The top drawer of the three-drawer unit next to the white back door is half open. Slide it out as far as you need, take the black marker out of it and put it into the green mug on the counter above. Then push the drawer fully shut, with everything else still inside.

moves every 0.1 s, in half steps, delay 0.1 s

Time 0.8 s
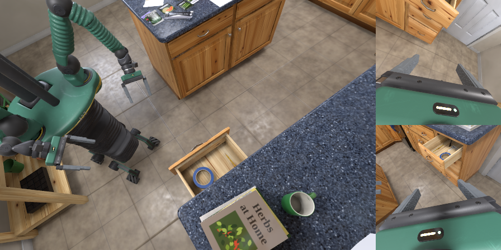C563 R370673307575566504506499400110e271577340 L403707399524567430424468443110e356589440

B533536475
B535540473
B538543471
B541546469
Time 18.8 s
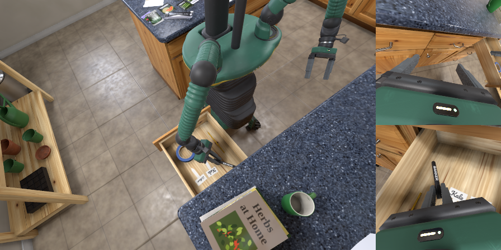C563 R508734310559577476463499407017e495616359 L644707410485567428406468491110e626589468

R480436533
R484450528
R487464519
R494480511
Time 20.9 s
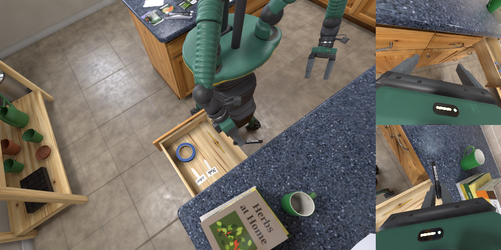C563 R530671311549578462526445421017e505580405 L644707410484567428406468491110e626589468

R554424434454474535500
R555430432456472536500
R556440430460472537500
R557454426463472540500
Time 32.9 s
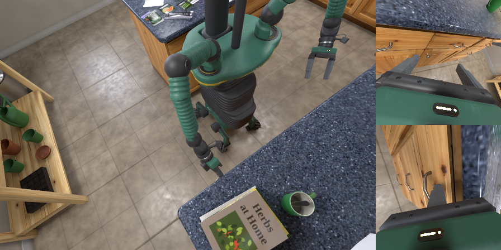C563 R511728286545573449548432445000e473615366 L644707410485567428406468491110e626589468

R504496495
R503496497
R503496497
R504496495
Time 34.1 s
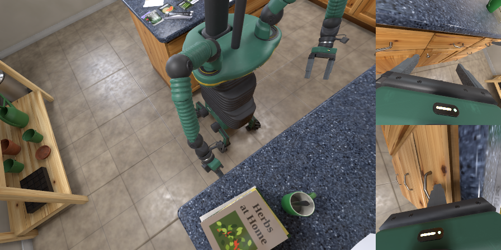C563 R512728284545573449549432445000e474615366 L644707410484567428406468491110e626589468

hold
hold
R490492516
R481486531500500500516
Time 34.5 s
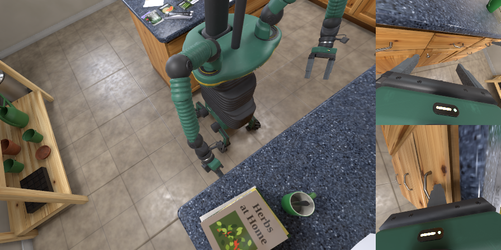C563 R512728284545573449549432445000e474616366 L644707410485567428406468491110e626589468

R472478545
R466472556500500500540
R458462566
R454456573500498500539
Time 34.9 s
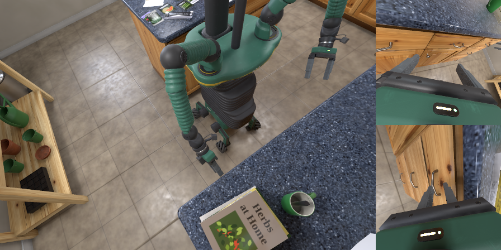C563 R506724294544573448549432445038e470610372 L644707410484567428406468491110e626589468

R456456572
R461460565501500498521
R471468549
R480478535
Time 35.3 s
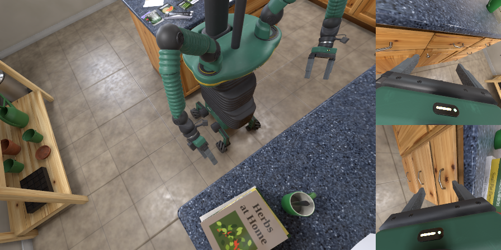C563 R496715308544573448548432445080e469599384 L644707410484567428406468491110e626589468

R489488520
hold
hold
hold
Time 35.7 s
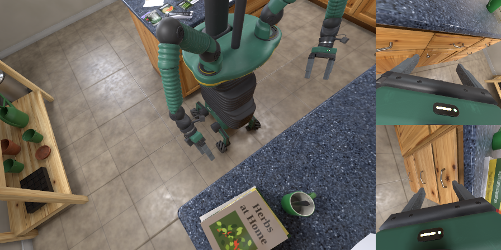C563 R494713311545573448548432445080e469597387 L644707410484567428406468491110e626589468

hold
hold
hold
hold
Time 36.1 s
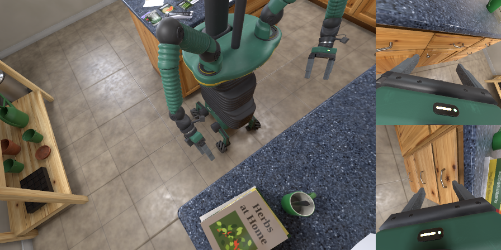C563 R494713311545573449548432445080e469597387 L644707410484567428406468491110e626589468

hold
hold
hold
hold
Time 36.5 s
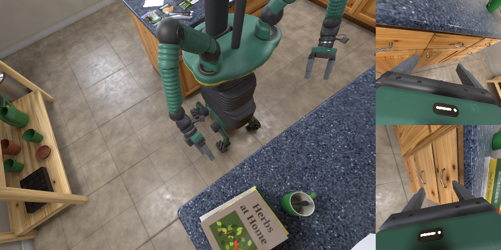C563 R494713311545573449548432445080e469597387 L644707410484567428406468491110e626589468

done
